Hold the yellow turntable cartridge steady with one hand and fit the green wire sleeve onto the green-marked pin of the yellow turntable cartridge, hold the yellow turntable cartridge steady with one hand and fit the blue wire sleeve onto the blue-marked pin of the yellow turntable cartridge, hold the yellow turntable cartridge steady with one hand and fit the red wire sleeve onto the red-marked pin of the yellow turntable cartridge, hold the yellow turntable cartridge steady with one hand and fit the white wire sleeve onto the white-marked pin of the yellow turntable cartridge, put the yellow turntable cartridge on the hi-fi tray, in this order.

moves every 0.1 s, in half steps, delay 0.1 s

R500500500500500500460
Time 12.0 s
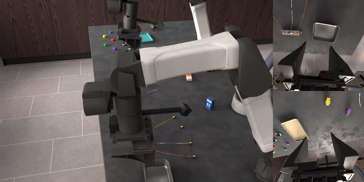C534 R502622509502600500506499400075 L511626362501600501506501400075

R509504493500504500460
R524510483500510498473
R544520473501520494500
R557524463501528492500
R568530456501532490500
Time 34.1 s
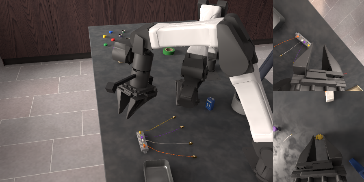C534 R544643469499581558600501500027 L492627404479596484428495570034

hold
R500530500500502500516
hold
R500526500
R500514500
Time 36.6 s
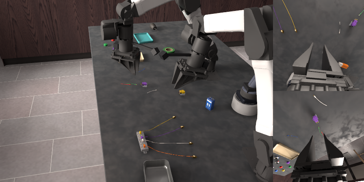C534 R499635481509600503461506408032 L541630456473596501486495599034

L563530559498524500500
L543548540498516500500
L525552521498510500500
L513546506
L506534501
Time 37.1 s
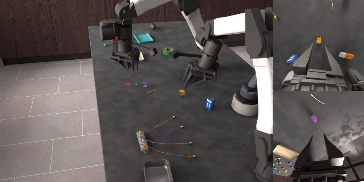C534 R499635481509600503460506409032 L552636467473596505501495600034

hold
L502514498496502499500
hold
L502514496
L501524496496498499500
L499536496496496499500
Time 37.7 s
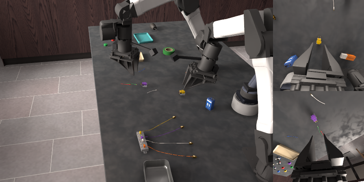C534 R499635481509600503460506409032 L552639467473596505501495600034

L499544496498496500500
L501542496
L500536498498498500500
L498528498
L500522498
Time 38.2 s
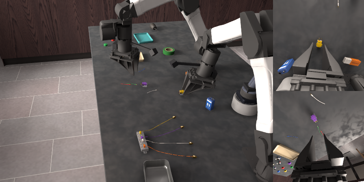C534 R499635481509600503460506409032 L552645467473596504499495600034

hold
hold
hold
L499512494498498500494
hold
L501512496498498500494
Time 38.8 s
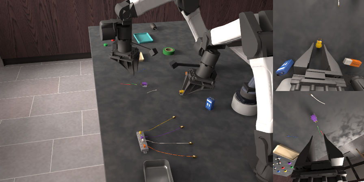C534 R499635481509600503460506409032 L552646467473596504499495600028

hold
L499510496498498500494
hold
L501510496498498500494
hold
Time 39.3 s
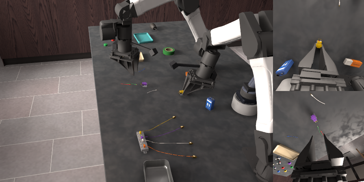C534 R499635481509600503460506409032 L552646467473596504499495600017

L499510496498498500494
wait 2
R498504500500502500497 L500476500500498500500
R500504498500500500500 L496444499506496501500
R513504492500494500497 L485426488515490508500
R528508485500488502500 L473422474526484514500
R528522485500488502497 L457434458539476523500
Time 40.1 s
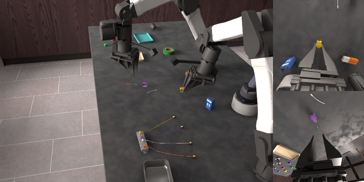C534 R499636480509600503461506408026 L551640466472596505496493600016

R515534492500494502500 L444452446551472529500
R499544504500500500497 L443466440554468531500
R494546511500502498500 L443468440555468529500
R493542511501500496497 L448468447551470527500
R496536514 L452470451547474524500
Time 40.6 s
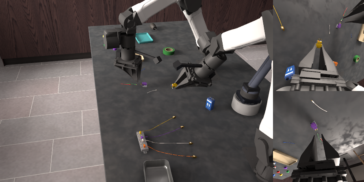C534 R502644479508600503464506407020 L539629454448579531481453586016

R501526510503500494497 L461476461538480521500
L470480470528484516500
L484486482517490508500
hold
hold
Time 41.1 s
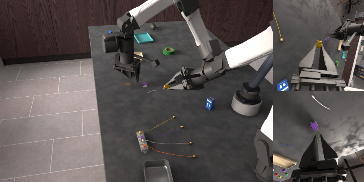C534 R501648480510599504464507407014 L531625446432561541478429567016

L497496496
R499508504
R493508505
R487510508
R483508508500500500500
R485506508
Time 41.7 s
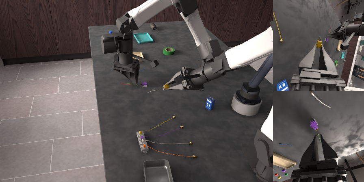C534 R500648481510599504464507407014 L531625446432560541478429567016

hold
hold
hold
R498508504500500498500
R498514504502500496500
R498518502503500494500
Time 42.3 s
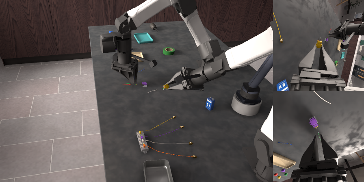C534 R499649482510599503464507407014 L531625446432560541478429567016

R498518502
hold
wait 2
R500520502501500496496
hold
R499520504502500496497
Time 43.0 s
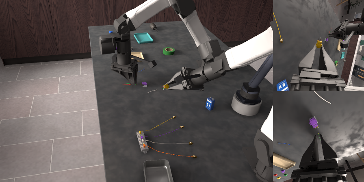C534 R499649482512599504464508407009 L531625446432560541478429567016

hold
R501518506502500496497
hold
hold
hold
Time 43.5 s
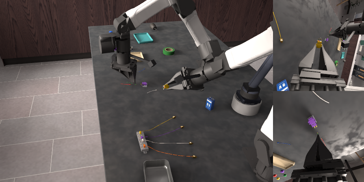C534 R498648481511599503464506407000 L531625446432560541478429567016

R505524507505498495512
hold
hold
R503518506502500496500
R503514504
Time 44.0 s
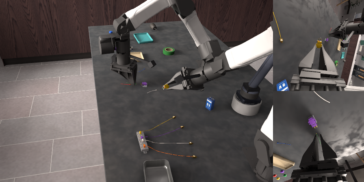C534 R498649481511599503464507407012 L531625446432560541478429567016

R506488497502500500500
R507464493499500504500
R505468493
R503482492
R501494496
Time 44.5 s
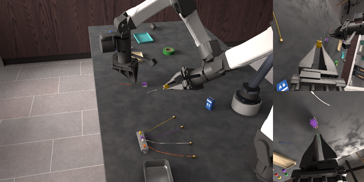C534 R500647481512599503464507407012 L531625446432560541478429567016

hold
R500492498
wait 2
R502496500499492504500
R502500502499484504500
R503500504499476506500
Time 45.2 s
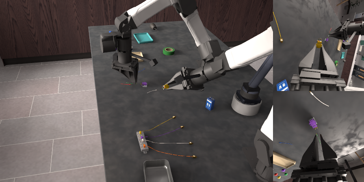C534 R500647480510599503466506406012 L531625446432560541478429567016

R501498506499474508500
R501496504499476506500
R500496502499480506500
hold
hold
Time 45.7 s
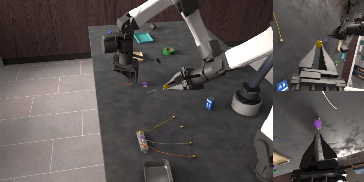C534 R500648481507600504483505402012 L531625446432560541478429567016

hold
R492496503
R487498506
R483502506
R481506508
hold
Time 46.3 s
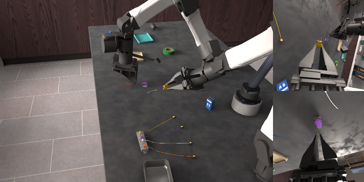C534 R499648482505600503485504401012 L531625446432560541478429567016

hold
R496516503502498498500
R499524506502498496500
R499520506502500496500
hold
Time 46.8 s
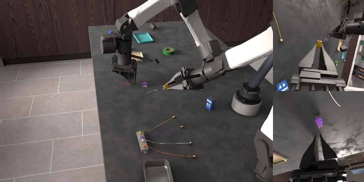C534 R498649482506600503486504401012 L531625446432560541478429567016

hold
R498510500
R501506494
R501504494
R501502494
R499502494
R499506496
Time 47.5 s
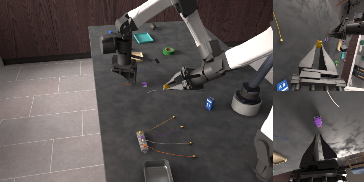C534 R499649482507600504485505401012 L531625446432560541478429567016

R502514500502500496500
R504522502503500494500
R504520502503500494500
R504520501
hold
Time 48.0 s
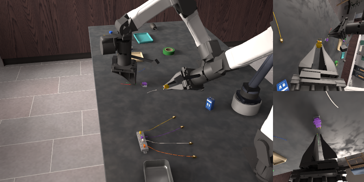C534 R499649481508600504485505401012 L531625446432560541478429567016

hold
R504522502503500494497
hold
R504522502504500497497
hold
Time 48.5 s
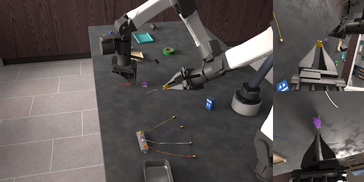C534 R498649481508600504485505401002 L531625446432560541478429567016

R505522505505500495497
hold
hold
R505522507504500497505
hold
hold
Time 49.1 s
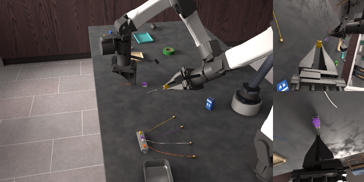C534 R498649481508600504485505401001 L531625446432560541478429567016

R505522505
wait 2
R501478504502500500500
R500438498498498504500
R504414472483488506500
R509414445465476508500
R518428426453466508500
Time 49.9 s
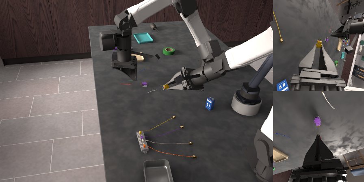C534 R500642480509600501488502401001 L531625446432560541478429567016

R527442417447460505500
R531450413443460505500
R536452412441460502500
R531454415443460503500
R523458416447462505500
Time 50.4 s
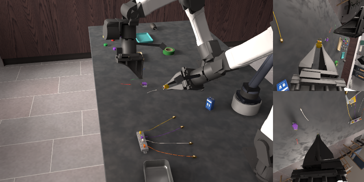C534 R506630460513591461518459411001 L531625446432560541478429567016

R518462424451466504500
R517470430455468504500
R524482443466474502500
R532494454474482501500
R534510470
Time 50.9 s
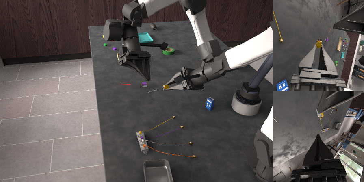C534 R512621444526571435540431440001 L531625446432560541478429567016

R534520484
R527512491
R521502495
R514494498
hold
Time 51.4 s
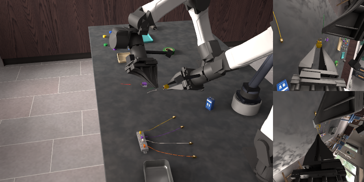C534 R518626440529567432542427446001 L531625446432560541478429567016

hold
hold
R510498497
R514500498
R516500498
